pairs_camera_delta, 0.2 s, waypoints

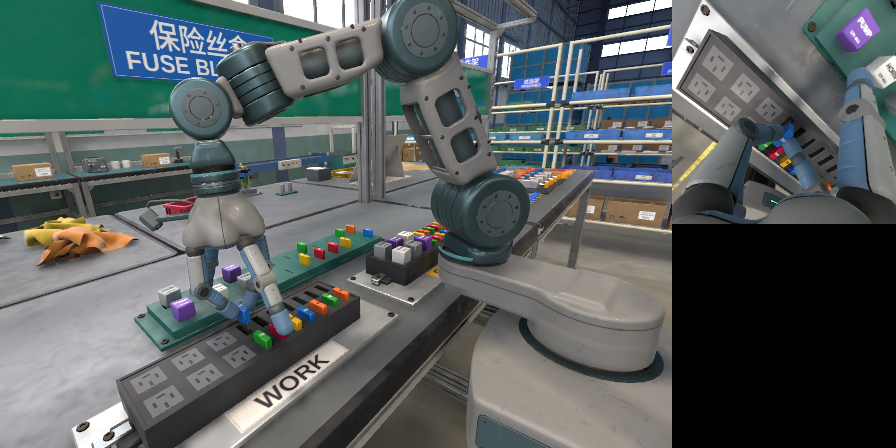R -137 114 461, 11 97 23, 68 -24 69, 4, tips 0 -13 157, 109 0 151, 0 11 157, -102 0 154. Base. Camera 326, -4 -96 -29

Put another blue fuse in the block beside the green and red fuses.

position x=+1 y=+14 z=+4 rotation rx=+0.1 ry=-0.1 rz=+0.2 grip=-4 thumb thumb_x=+0 thumb_y=+9 thumb_z=-4 index index_x=+0 index_y=+0 index_z=+0 middle middle_x=+0 middle_y=-15 middle_z=-8 ring ring_x=+0 ring_y=+0 ring_z=+0 | base forward=+0 left=+0 turn_left=+0.0
